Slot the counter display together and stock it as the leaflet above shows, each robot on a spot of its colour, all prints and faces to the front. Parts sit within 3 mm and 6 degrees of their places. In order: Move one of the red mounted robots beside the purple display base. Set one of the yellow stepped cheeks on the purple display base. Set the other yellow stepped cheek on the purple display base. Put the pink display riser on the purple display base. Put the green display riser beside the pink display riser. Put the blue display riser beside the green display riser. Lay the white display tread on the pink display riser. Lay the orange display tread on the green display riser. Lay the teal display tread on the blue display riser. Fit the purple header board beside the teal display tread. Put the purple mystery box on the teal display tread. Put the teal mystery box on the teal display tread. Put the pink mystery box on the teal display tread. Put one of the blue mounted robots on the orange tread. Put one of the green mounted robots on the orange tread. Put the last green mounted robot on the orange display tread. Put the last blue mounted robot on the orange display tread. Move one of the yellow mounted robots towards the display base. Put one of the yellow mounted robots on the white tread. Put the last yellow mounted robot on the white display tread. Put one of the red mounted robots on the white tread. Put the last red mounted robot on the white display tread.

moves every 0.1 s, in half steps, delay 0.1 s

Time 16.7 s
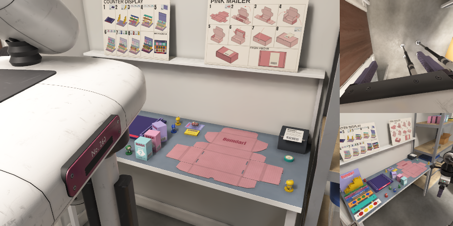C524 R388603452501600500597499477110e348587383

hold
R500494500
R500480500e500480500
R500464500e500464500
R500454500e500454500
R500456500e500456500
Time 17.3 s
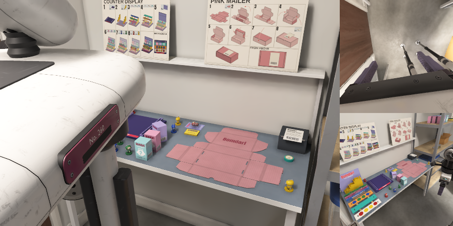C524 R388596452501600500597499477110e348581383

R500464500e499462498
R500482500
hold
hold
hold
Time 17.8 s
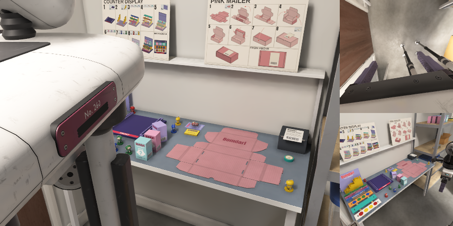C524 R388592452501600500597499477110e348576383

hold
B501501500
B504504498
B508508496
B513513493
B519519491
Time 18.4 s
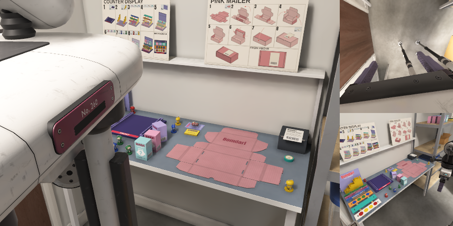C524 R387591456501600500597500476110e346576387

B524524489
B528528487
B532531485
B536534484
B538537482
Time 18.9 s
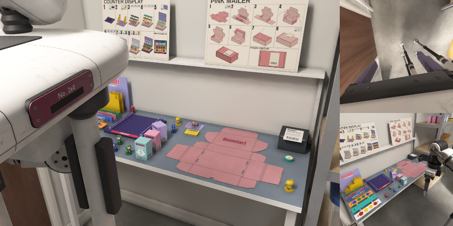C524 R382591476501600500596500471110e338576409

B541540481
B543541480
B544542480
B544543479
B544543479
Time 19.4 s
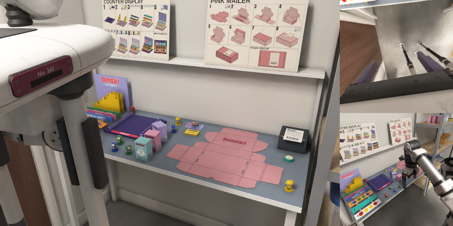C524 R376592510501600500593499464110e328576443

B544543480
B543542480
B541540481
B539537482
B535534484
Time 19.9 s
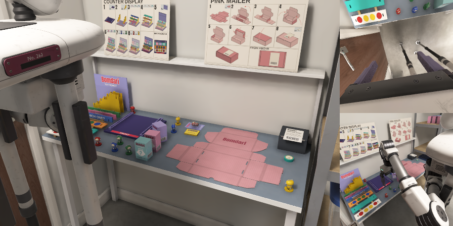C524 R373592536501600500591499458110e320576476

B532531485
B528527487
B524523489
B519519491
B514514493
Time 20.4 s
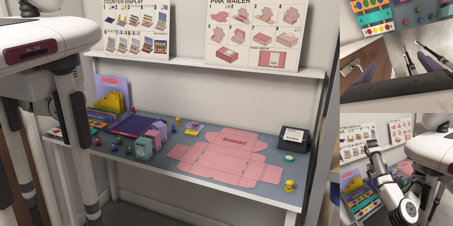C524 R373592556501600500589499454110e317576498

B509509495
hold
hold
hold
R511512513504498499500e505482496
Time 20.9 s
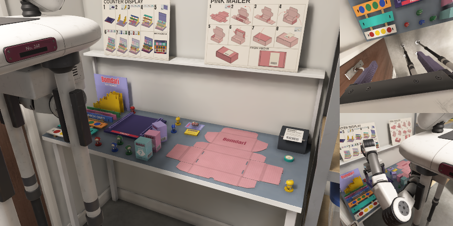C524 R373591558501600500588499453110e317576501

R523526532506494500500e506466494
R538540551510490499500e512450498
R548550564514488498460e513464519
R553558573516486497460e510488545
R557562578518486496460e511502560
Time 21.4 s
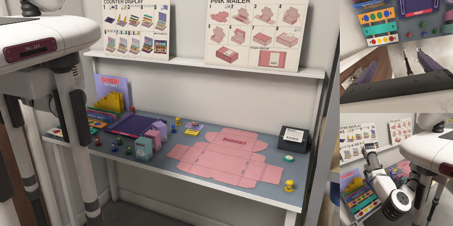C524 R383603572501600509592502461110e319568505

R557562578518486496500
R556562576518486496460
R557562578518484498460
R559562578518484498467
R559560578518486496500
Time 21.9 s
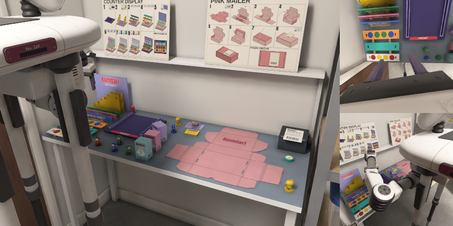C524 R399621594501597525597505477045e325569524

R556560576518486496500
R556562576518484496500
R556562576518484496500
R557562578518486496500
R557562578518486498500
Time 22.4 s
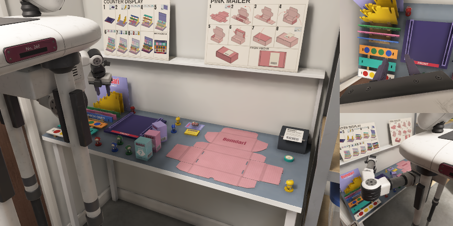C524 R412635612499593538599505489045e335575544

R556562576516486499500
R556560576516484497500
R556560576518484496500
R556562574518486496500
R556562574518486498500
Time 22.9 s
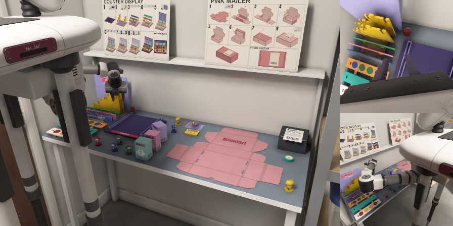C524 R427651632495586550600503504045e350585562

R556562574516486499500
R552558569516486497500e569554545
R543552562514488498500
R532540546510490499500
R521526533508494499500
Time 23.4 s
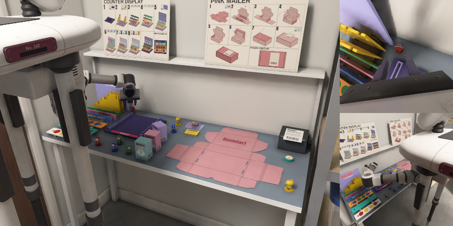C524 R439666650490580560599501516045e367596572

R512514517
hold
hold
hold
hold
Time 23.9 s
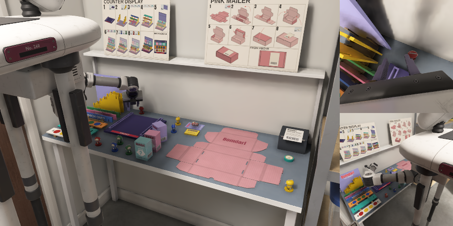C524 R440667651490579561599500517045e369598573

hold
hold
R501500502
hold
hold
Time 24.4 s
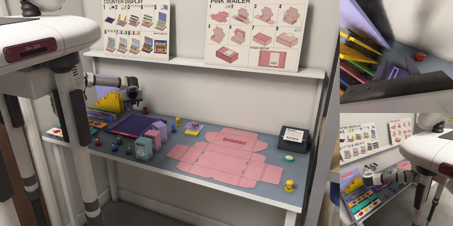C524 R440667652490579561599500517045e370598573

hold
R520502498500498500500
R544504498499496498500
R566506497499494498500
R575508497499494498500
R566508495500496500500
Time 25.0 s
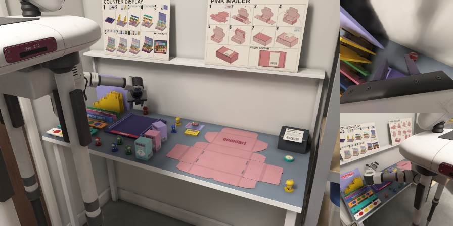C524 R452668651488579560598499520045e380600577

R547506497500496500500
R525502498e525512505
hold
hold
hold
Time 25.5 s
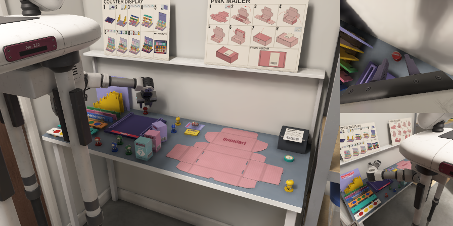C524 R459669650487579560598499522045e386602578

hold
R498500501500506500500
R499500503497514499500
R497500503496524499500
R494500502494530500500
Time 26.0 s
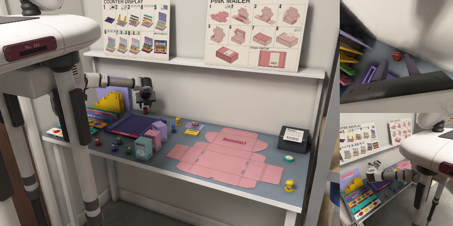C524 R458669651493580559599499513045e383601578

R494502502494534500500
R496502501494534500500
R497504503496530499500
R497508505496524499500
R500520513496514499500
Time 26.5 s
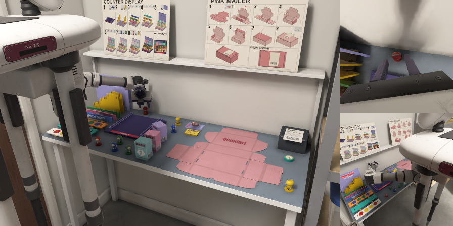C524 R457670652510583555599499483045e375599575

R502532520
R504534520
R503526516
R501514508
R501504504
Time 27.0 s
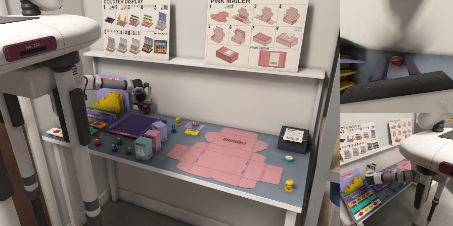C524 R458676656511583554599499483045e379603576

hold
R500500500500500500486
hold
hold
hold
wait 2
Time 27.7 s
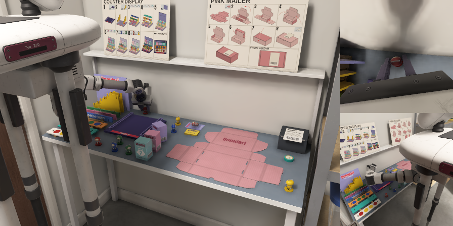C524 R458677656511583554599499483033e379603576

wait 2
R499484498
R496468493500494500500e489490497
R482456478502474499500
R467454458500454500500
R455450439500438500500
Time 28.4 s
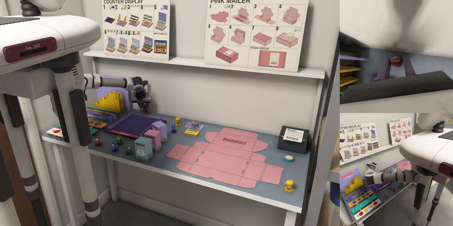C524 R454669651501583555600498500033e376600576

R442450426500426500500
R438454419500422500500
R437460417500420500500
R437472415500420500500
R437482415500420500500
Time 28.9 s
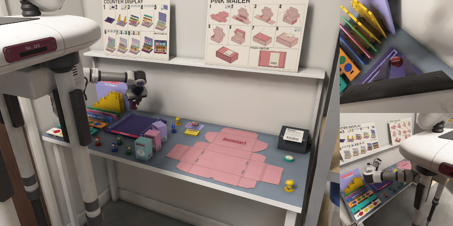C524 R439658630466584543577498563033e374595575

R437492417498422501500e506442500
R441500420498422501500e515404499
R445504421501420502500e518406496
R449514422498420501500e509446495
R453520427498420501500e496470493
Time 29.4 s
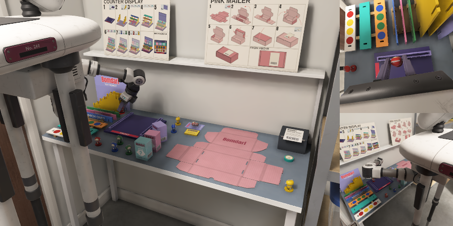C524 R425657611447583515524498597033e376578574

R456526428497420499500e480494492
R461528431499420498500e467512490
R464530434500420500500
R467534437498422501500
R470536440498424501500
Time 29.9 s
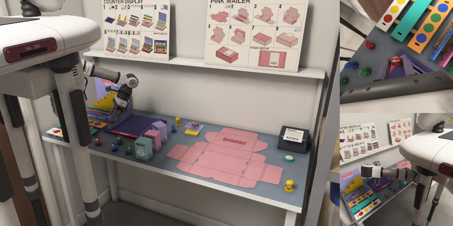C524 R413665592453583471447500585033e367581571

R476534447499428498500
R481530456499436498500
R488526468500452500500
R491522480500468500500
R497514490500484500500
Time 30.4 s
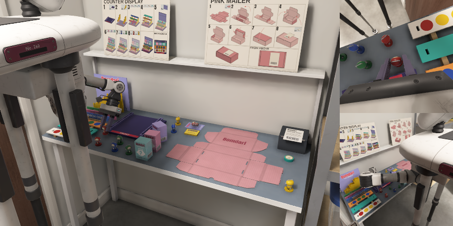C524 R409672582472583452414500551033e355587565

hold
hold
hold
hold
R503506501
R505512503
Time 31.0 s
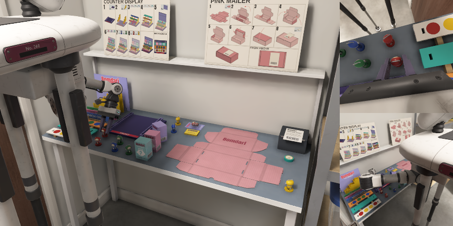C524 R409674581474583451412500547033e355588565

R505516503
R503514501500500500506
R502508499
hold
hold
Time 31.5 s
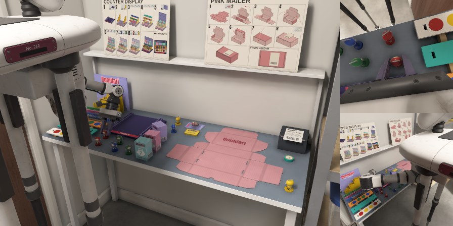C524 R410677582474583451412500547036e356589566

hold
hold
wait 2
R505486509
R508472518
R510464524
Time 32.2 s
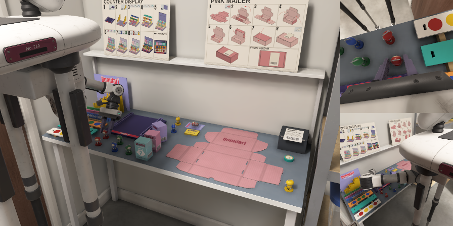C524 R411674583475583451412500547039e357588567

R509466527504500499500
R505470541515500493500
R499472555527500487500
R495472569537500479500
R494470580543500476540
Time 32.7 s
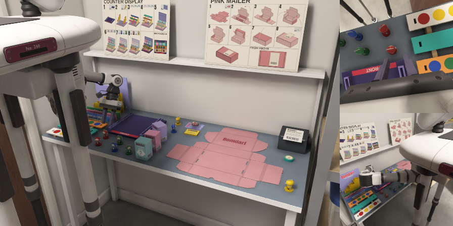C524 R412666596483593467412500547039e354582564

R494468584545500477540
R496468585545500477540
R496468585544500475540
R495468588546500474540
R494466590546500474540
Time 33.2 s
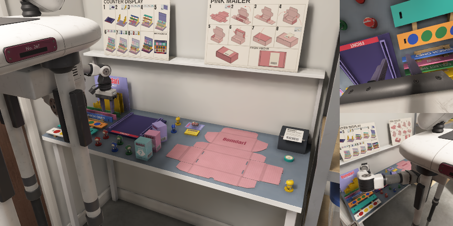C524 R410656621507599511412501547072e343579554

R494466590546500474535
R494466590547500476500
R493464588545500477500
R494468580541500478500
R496474571536500480500
